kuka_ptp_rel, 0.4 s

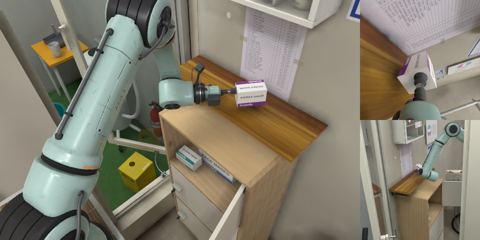R joints -18 52 15 100 64 -87 69, 867 38 433, 78 -62 -3, -8 -15 98, 0. Camera 337 -382 996, 41 57 -71, 76 -65 -8

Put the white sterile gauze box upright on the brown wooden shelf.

PTP_REL {A1 0.23, A2 0.85, A3 -0.28, A4 -1.51, A5 -0.43, A6 0.64, A7 -0.51}
